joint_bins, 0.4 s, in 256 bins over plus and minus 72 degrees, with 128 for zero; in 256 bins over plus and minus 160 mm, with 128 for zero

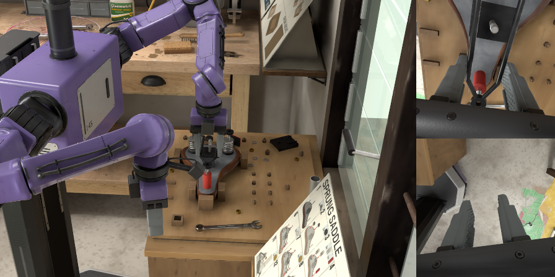R joints 146 80 50 119 63 122 -30, 408 -350 1038, 0 0 -100, 42 -91 0, 34. L joints 119 34 62 119 82 84 153, 404 87 938, 0 2 -100, 98 19 1, 48. Torso joints 722. Base. Camera 737 -1179 1793, -22 82 -53, 97 26 1

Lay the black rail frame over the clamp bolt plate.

128 128 128 128 128 128 128 91 128 128 128 129 128 128 129 103 128 128 128 128
